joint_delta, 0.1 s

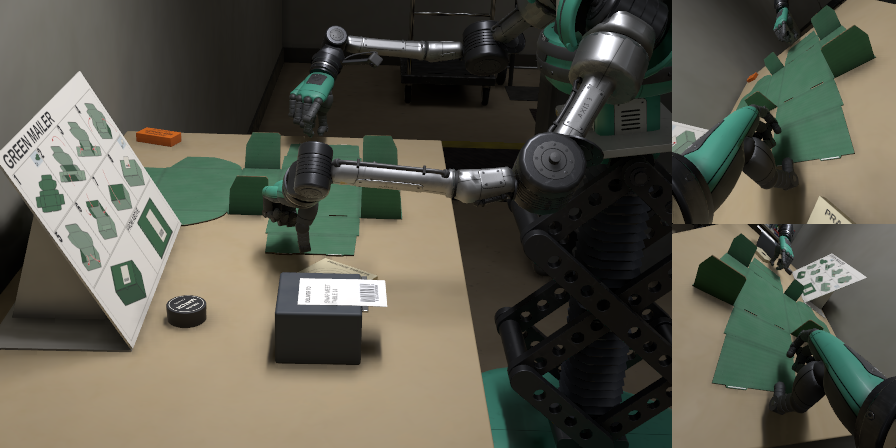R joints 36 41 -23 81 91 -72 -67, 540 -224 805, 8 22 -97, 30 92 23, 27, tips 17 17 106, 16 76 108, 6 43 75, -10 40 66, -21 39 59. L joints 37 42 -18 73 92 -78 -75, 545 281 801, 8 -21 -97, -30 93 -22, 27, tips 16 -18 106, 16 -76 108, 6 -44 74, -10 -40 66, -21 -39 60. Torso joints 231. Base. Camera 452 1759 1446, 2 -92 -39, -100 -3 2

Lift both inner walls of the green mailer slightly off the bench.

R497499488486483500488501t499500500m500500500r500500500l500500500 L503496486478483499485500t500500500i500500500m500500500l500500500 B500500500
